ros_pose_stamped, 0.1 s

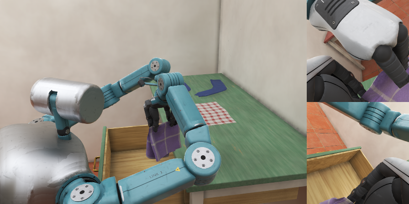R 501 3 985, 0 0 -100, 7 100 0, 1, tips 14 32 125, 21 47 125, 4 49 125. L 581 -6 983, 0 0 -100, 8 100 0, 0, tips 15 -38 125, 21 -55 125, 4 -52 126. Base. Camera 15 -773 1451, 50 78 -37, 83 -55 -4
right_pose: {position: {x: 0.5013, y: 0.0030, z: 0.9848}, orientation: {x: -0.036, y: -0.999, z: 0.002, w: 0.002}}
right_gripper: {position: 0.0008}
right_thumb: {thumb_x: 0.0140, thumb_y: 0.0324, thumb_z: 0.1251}
right_index: {index_x: 0.0211, index_y: 0.0474, index_z: 0.1246}
right_middle: {middle_x: 0.0039, middle_y: 0.0491, middle_z: 0.1255}
left_pose: {position: {x: 0.5815, y: -0.0055, z: 0.9830}, orientation: {x: 0.042, y: 0.999, z: 0.001, w: 0.001}}
left_gripper: {position: 0.0000}
left_thumb: {thumb_x: 0.0152, thumb_y: -0.0382, thumb_z: 0.1251}
left_index: {index_x: 0.0211, index_y: -0.0547, index_z: 0.1254}
left_middle: {middle_x: 0.0043, middle_y: -0.0516, middle_z: 0.1260}
base: {forward: 0.0000, left: 0.0000, turn_left: 0.000}

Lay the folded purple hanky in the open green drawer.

right_pose: {position: {x: 0.4977, y: 0.0070, z: 0.9748}, orientation: {x: -0.054, y: -0.999, z: 0.002, w: 0.002}}
right_gripper: {position: 0.0000}
right_thumb: {thumb_x: 0.0154, thumb_y: 0.0447, thumb_z: 0.1221}
right_index: {index_x: 0.0199, index_y: 0.0426, index_z: 0.1226}
right_middle: {middle_x: 0.0041, middle_y: 0.0457, middle_z: 0.1239}
left_pose: {position: {x: 0.5766, y: -0.0042, z: 0.9730}, orientation: {x: 0.060, y: 0.998, z: 0.001, w: 0.002}}
left_gripper: {position: 0.0002}
left_thumb: {thumb_x: 0.0158, thumb_y: -0.0490, thumb_z: 0.1218}
left_index: {index_x: 0.0211, index_y: -0.0489, index_z: 0.1234}
left_middle: {middle_x: 0.0039, middle_y: -0.0463, middle_z: 0.1243}
base: {forward: 0.0001, left: -0.0003, turn_left: 0.000}
